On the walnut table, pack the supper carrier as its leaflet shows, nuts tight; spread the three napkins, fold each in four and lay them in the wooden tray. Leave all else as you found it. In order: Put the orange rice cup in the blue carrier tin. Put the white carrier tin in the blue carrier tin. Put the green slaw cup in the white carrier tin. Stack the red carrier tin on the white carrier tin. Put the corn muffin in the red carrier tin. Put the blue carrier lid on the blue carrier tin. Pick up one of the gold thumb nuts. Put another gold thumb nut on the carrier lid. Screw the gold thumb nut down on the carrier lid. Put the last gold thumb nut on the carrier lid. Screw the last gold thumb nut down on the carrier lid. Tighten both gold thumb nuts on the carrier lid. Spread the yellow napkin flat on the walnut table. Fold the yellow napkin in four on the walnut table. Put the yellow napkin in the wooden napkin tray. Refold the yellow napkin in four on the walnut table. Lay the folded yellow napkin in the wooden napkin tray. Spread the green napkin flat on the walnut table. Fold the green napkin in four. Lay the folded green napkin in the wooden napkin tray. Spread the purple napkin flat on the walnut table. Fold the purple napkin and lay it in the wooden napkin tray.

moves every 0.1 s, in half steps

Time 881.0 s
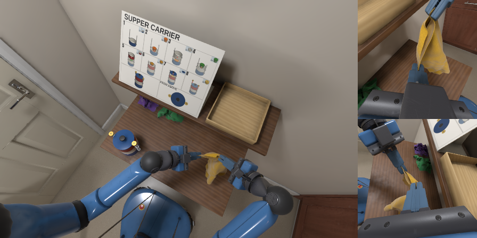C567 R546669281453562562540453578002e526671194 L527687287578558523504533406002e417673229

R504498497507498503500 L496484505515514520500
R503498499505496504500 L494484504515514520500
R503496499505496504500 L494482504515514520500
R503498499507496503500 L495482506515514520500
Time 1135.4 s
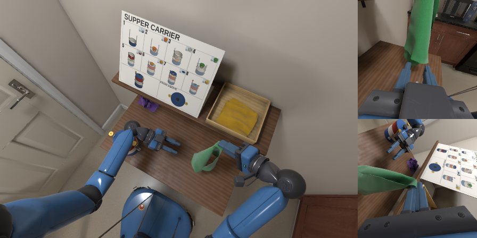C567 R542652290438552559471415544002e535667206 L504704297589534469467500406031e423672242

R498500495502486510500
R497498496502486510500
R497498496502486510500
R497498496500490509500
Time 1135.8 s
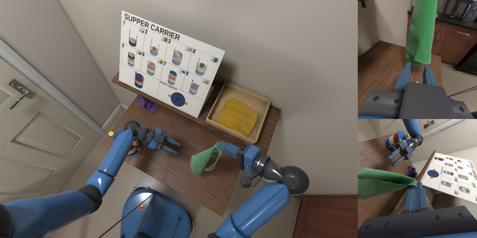C567 R541652289430547554472413540002e538666207 L504704297589534469467500406031e423672242

R499498497501492507500
R499500497500494504500
R499500497501496503500
hold
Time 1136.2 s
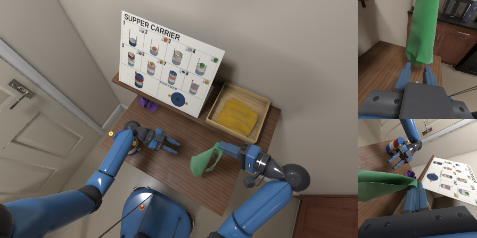C567 R541652289425543550474411538002e539666208 L504704297589534469467500406031e423672242

hold
R500498500
hold
hold
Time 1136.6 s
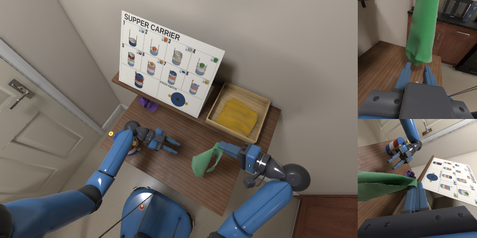C567 R541652289424543550474411538002e539666208 L504704297589534469467500406031e423672242

hold
hold
hold
hold
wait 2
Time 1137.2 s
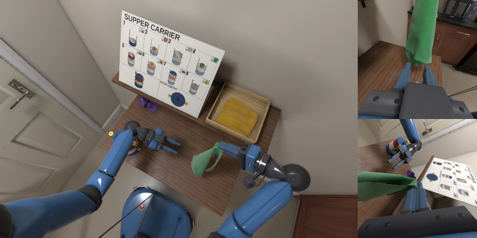C567 R541652289425543550474411538002e539666208 L504704297589534469467500406031e423672242

hold
hold
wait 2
R500500500501498498500
R500500500504496495500
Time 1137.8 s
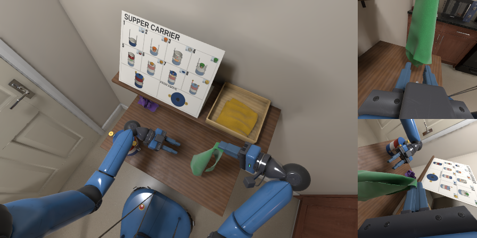C567 R541652289424543549473411537002e539666208 L504704297589534469467500406031e423672242

R500500500508496493500
R499500497511494490500
R499500497516490485500
R501500498519488482500
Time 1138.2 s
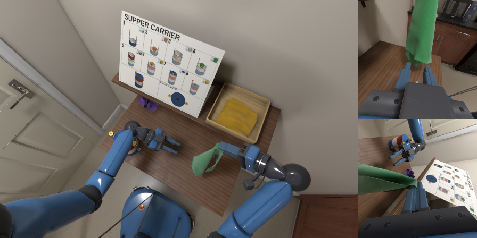C567 R541652289426545549463411526002e539666208 L504704297589534469467500406031e423672242

R500500500520488481500
R500500500520488481500
R501500498520486481500
R501500498520486481500
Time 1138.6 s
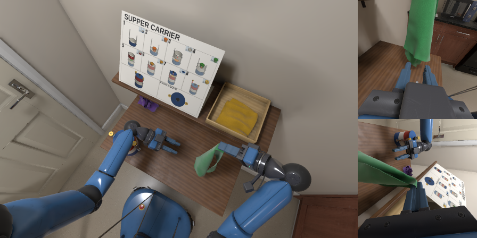C567 R542652289428548549448415508002e539665209 L504704297589534469467500406031e423672242

R499500497520488481500
R499500497520488481500
R500500500520486481500
R500500500520486481500
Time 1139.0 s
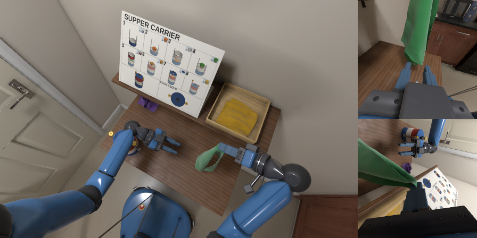C567 R541652288430551550438422491002e538666209 L504704297589534469467500406031e423672242

R500500500520488481500
R501500498520488481500
R501500498521486479500
R501500498521486479500
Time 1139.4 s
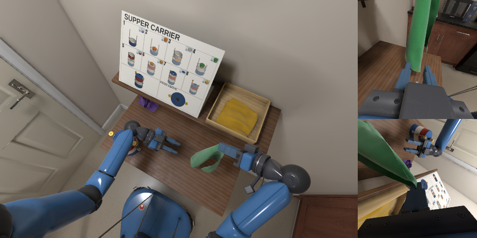C567 R542652288433554551428437471002e538666208 L504704297589534469467500406031e423672242

R500498500520488481500
R500498500520488481500
R500500500520486481500
R500500500520486481500
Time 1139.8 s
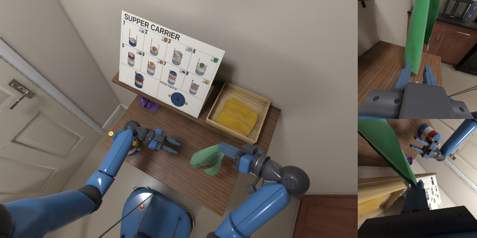C567 R542652288436555553423454455002e537666208 L504704297589534469467500406031e423672242

R501500498520488481500
R501500498519488482500
R502500501519488482500
R502498501520488481500
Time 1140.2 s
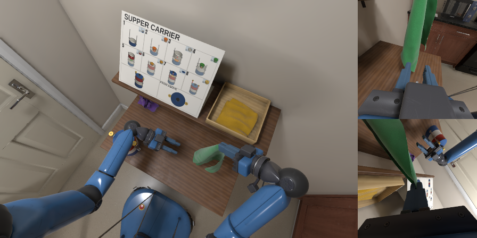C567 R542652288439556556423473442002e536667207 L504704297589534469467500406031e423672242

R500498500521488479500
R500500500520486481500
R501500498520486481500
R501498498522488482500
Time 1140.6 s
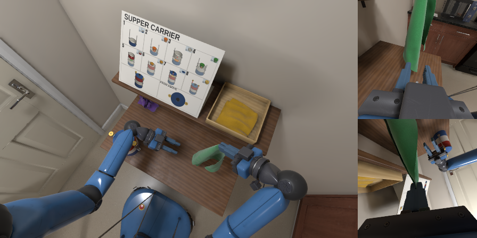C567 R542652288441556558427495432002e535667206 L504704297589534469467500406031e423672242

R500498500522488482500
R500498500520486481500
R500500500520486481500
R500500500520488481500
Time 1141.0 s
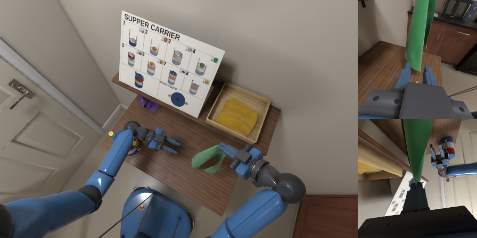C567 R542652288443555561435516426002e534668204 L504704297589534469467500406031e423672242

R500498500520488481500
R500498500520488481500
R500498500520486481500
R501498498521486479500
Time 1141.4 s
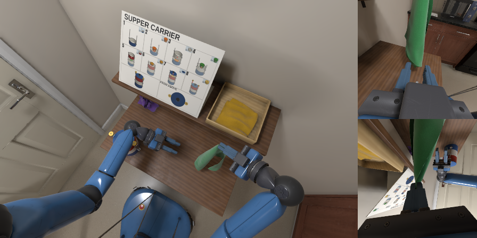C567 R542652288445553564447537424002e533669203 L504704297589534469467500406031e423672242

R501498498520488481500
R500498500519488482500
R500498500516490485500
R500500500512492488500
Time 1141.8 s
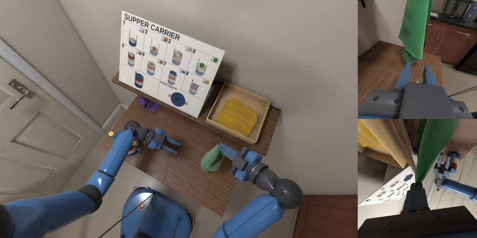C567 R542652288446552567458552426002e532669201 L504704297589534469467500406031e423672242

R500500500509494491500
R498500499506498496500
R498498499503500499500
hold
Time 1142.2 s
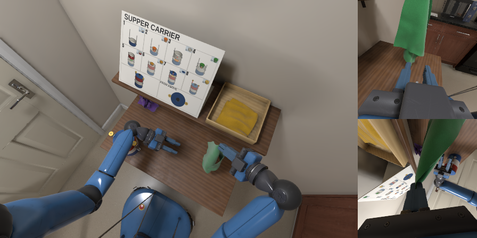C567 R542652288447551568462557427002e531670200 L504704297589534469467500406031e423672242

hold
R500500500
hold
hold
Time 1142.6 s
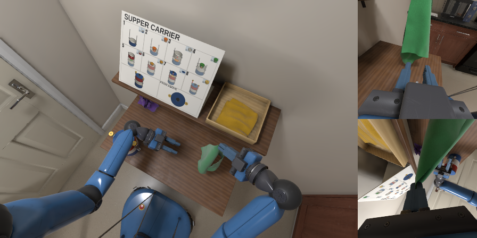C567 R542652288447551568462557427002e531669200 L504704297589534469467500406031e423672242

hold
hold
hold
hold
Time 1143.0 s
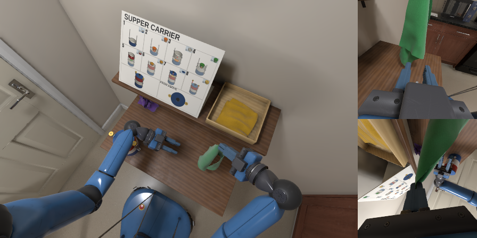C567 R542652288447551568462557427002e531669200 L504704297589534469467500406031e423672242

hold
hold
hold
hold
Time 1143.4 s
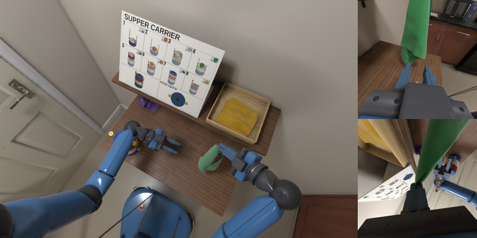C567 R542652288447551568462557427002e531669200 L504704297589534469467500406031e423672242

hold
hold
hold
hold
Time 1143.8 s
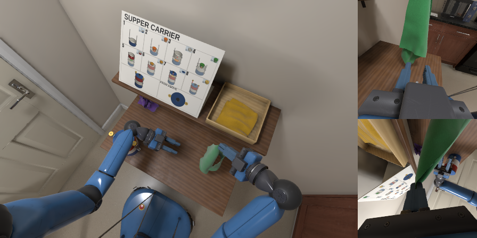C567 R542652288447551568462557427002e531669200 L504704297589534469467500406031e423672242

hold
hold
hold
hold
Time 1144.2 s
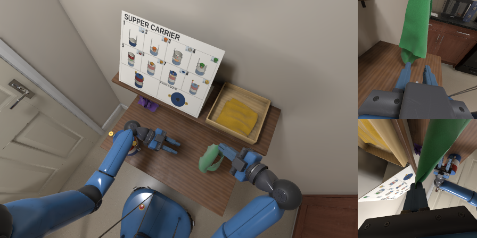C567 R542652288447551568462557427002e531669200 L504704297589534469467500406031e423672242

hold
hold
hold
hold
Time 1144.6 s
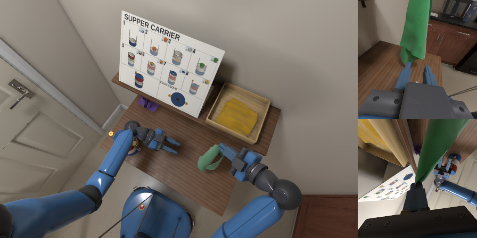C567 R542652288447551568462557427002e531669200 L504704297589534469467500406031e423672242

hold
hold
hold
hold
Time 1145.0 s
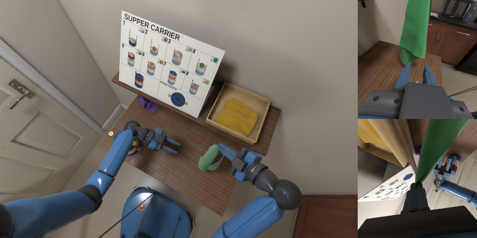C567 R542652288447551568462557427002e531669200 L504704297589534469467500406031e423672242

hold
hold
hold
hold
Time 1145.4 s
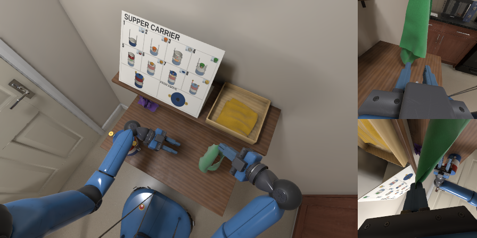C567 R542652288447551568462557427002e531669200 L504704297589534469467500406031e423672242

hold
hold
hold
hold
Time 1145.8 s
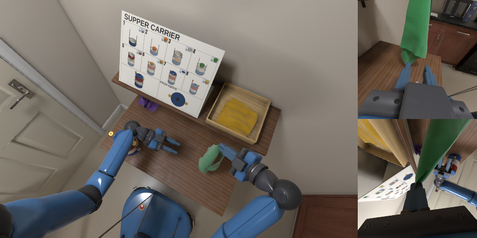C567 R542652288447551568462557427002e531669200 L504704297589534469467500406031e423672242

hold
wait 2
R500498500 L501498498
Re506510507 Le501512498
Re512520512 L500498500e499524497
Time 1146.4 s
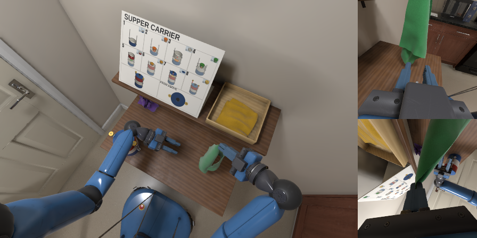C567 R542652288447551568462557427002e532670201 L504705297589534469467500406031e423673242

Re515526516 Le499532497
Re516526518 Le499534497
Re518526519 Le498534499
Re517524517 L500500500e500532500
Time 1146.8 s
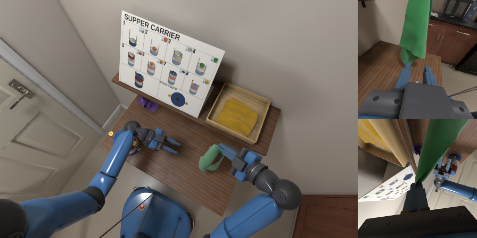C567 R542652288447551568462557427002e535676205 L504704297589534469467500406031e423681241

Re513520515 Le500526500
R498500499
Re505506504 Le500508500
hold
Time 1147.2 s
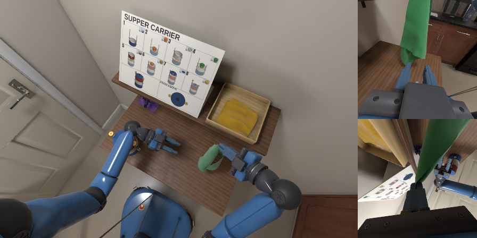C567 R542652288447551568462557427002e537679207 L504704297589534469467500406031e423684241

R501500498
hold
hold
hold
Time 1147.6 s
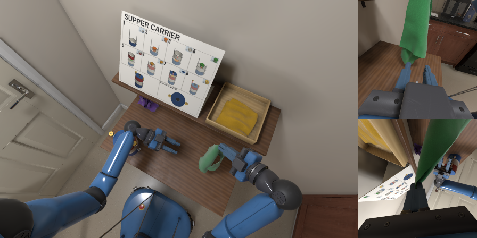C567 R542652288447551568462557427002e537679207 L504704297589534469467500406031e423685241

hold
hold
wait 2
R498500499501498498500 L500500500500502500500
R496500498502496501500 L500502500
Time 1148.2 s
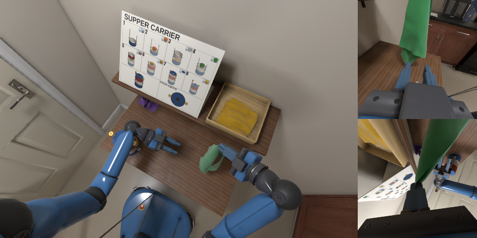C567 R542652288447551567462557427002e537679207 L504704297589534468466500406031e423685242

R495500497 L501504498498504499500
R494500495501496503500 L503504499498506499500
R490500493503492504500 L504504502500508500500
R488502492505490504500 L504506502501510498500
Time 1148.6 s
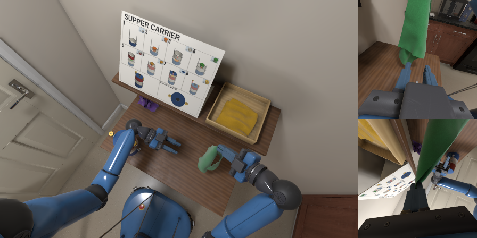C567 R541652287443549566464557426002e536679206 L505705297587533464462500407031e424684244

R486502491503490504500 L504506500499512497500
R486502491503490504500 L503508499498512499503
R486502491505490504500 L504508502498512499500
R486500491505490504500 L504508502498512499500
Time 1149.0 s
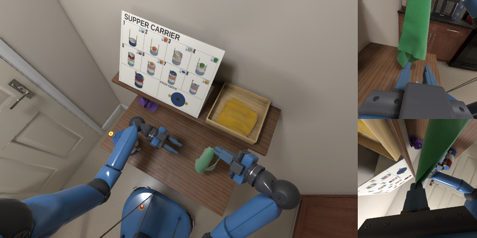C567 R538652285436545563468558425002e536680205 L506707297584531456454499411031e426683249

R486500491503490504500 L504506502500512500500
R486502491502490505500 L503506499501512498504
R485502491504488506500 L504506500499510497500
R486502491505488504500 L504508502498510499504
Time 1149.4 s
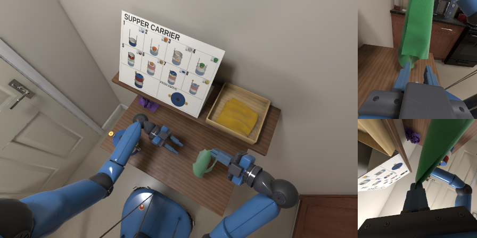C567 R535653284430541558472559424002e535680204 L507709298580530449446500416035e429682255

R487500490503490504500 L504508502500512500500
R485500489503490504500 L504508502500512500500
R485502491505490504500 L504506502499512497500
R486502491505490504500 L504506502499512497500
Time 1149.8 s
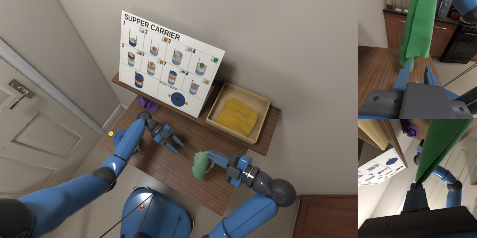C567 R532653281424537554476560424002e534681203 L507711298576529441439500421036e431679260

R486502491503490504500 L504508502498512499500
R486500491503490504500 L502508501500512500503
R487500490502490505500 L502508501500512500500
R487502490504488506500 L504508502498512499500
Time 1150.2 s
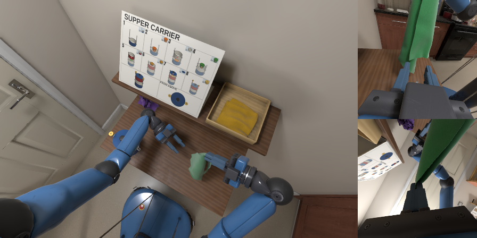C567 R529653280420534549479561424002e533681203 L508712298571528435433500426036e435677266

R487502490505488504500 L504506502499512497500
R486502491503490504500 L504506502501510498500
R486500491503490504500 L504506500500510500500
R487500490505490504500 L503506499498510499500
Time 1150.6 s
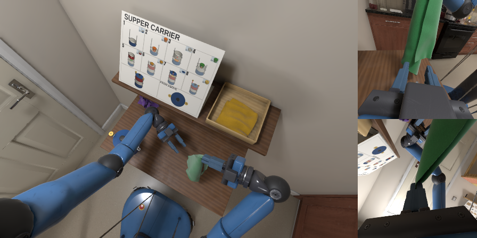C567 R526654278415530543483562424002e533681202 L509714299566527429427500432039e438673272

R491500491503492504500 L502506501498510499500
R492500494501494503500 L502504501500508500500
R495500497
R497500496502498501500 L500502500500502500500
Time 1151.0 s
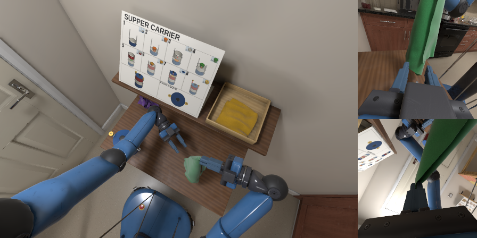C567 R524654276412527539486563424002e532681202 L509715299561526425422500437039e441670276

R497500496
hold
hold
hold
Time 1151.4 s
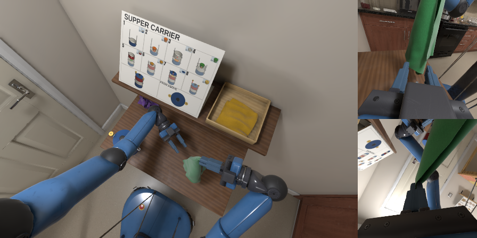C567 R524654276412527539486564424002e532681202 L509715299560525424422500437039e441669277

hold
hold
hold
hold
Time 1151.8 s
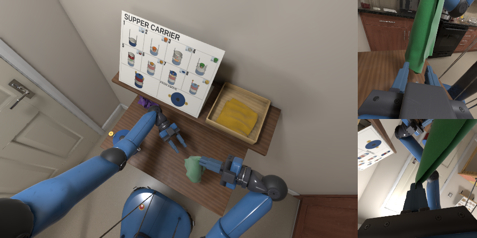C567 R524654276412527539486564424002e532681202 L509715299560525425422500437039e441669277

hold
hold
hold
hold
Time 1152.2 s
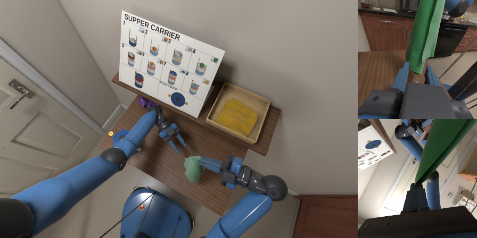C567 R524654276412527539486564424002e532681202 L509715299560525425422500437039e441669277

hold
hold
hold
hold
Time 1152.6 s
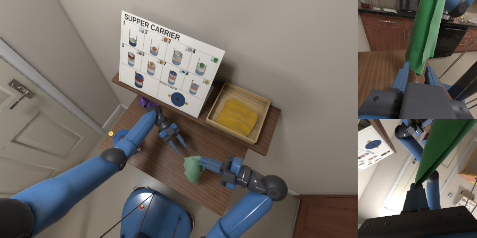C567 R524654276412527539486564424002e532681202 L509715299560525425422500437039e441669277

hold
hold
hold
hold
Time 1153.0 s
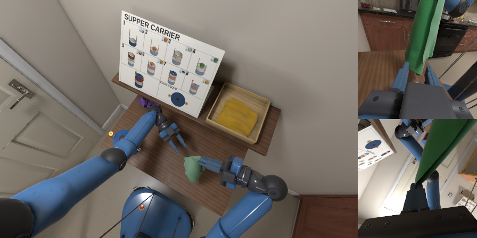C567 R524654276412527539486564424002e532681202 L509715299560525425422500437039e441669277

hold
hold
hold
hold
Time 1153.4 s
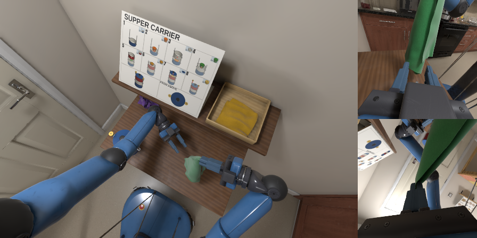C567 R524654276412527539486564424002e532681202 L509715299560525425422500437039e441669277

hold
hold
hold
hold
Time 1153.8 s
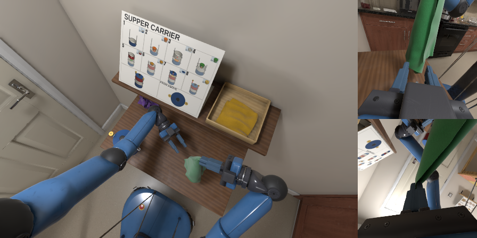C567 R524654276412527539486564424002e532681202 L509715299560525425422500437039e441669277

hold
hold
hold
hold
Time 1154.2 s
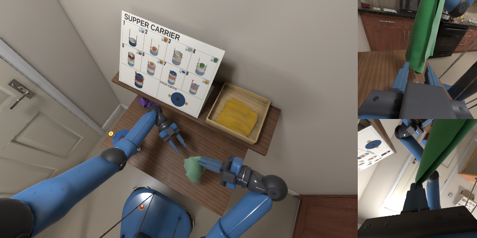C567 R524654276412527539486564424002e532681202 L509715299560525425422500437039e441669277

hold
hold
hold
hold
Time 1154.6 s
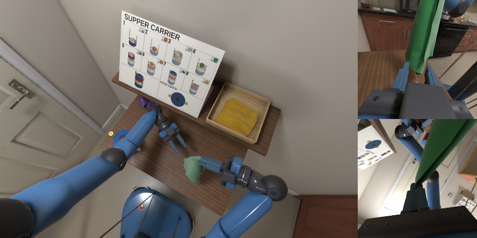C567 R524654276412527539486564424002e532681202 L509715299560525425422500437039e441669277

hold
hold
hold
hold
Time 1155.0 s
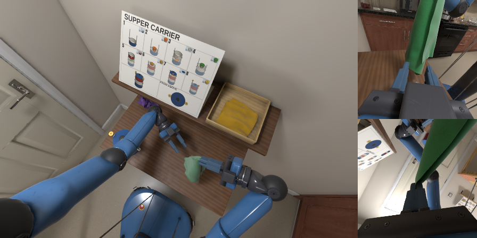C567 R524654276412527539486564424002e532681202 L509715299560525425422500437039e441669277

hold
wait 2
L500500496500504500500
L500502491500506500497
L501502489500506500500
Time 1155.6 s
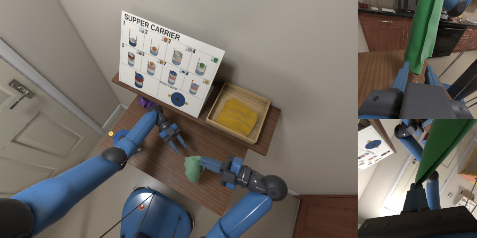C567 R524654276412527539486564424002e532681202 L509715298559525423421500439039e442669278

L501502489500504500500
L501502489501504498500
L501502489500506500496
L501502489500506500500
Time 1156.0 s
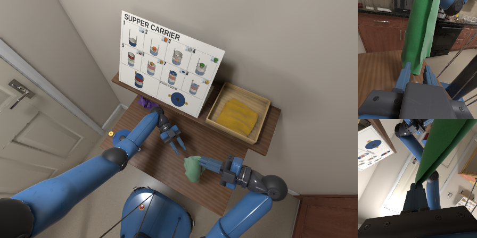C567 R524654276412527539486564424002e532681202 L510716296556525421419500442032e443669277

L501502489500506500500
L499502488500506500500
L500502491500504500500
L501502494500502500500
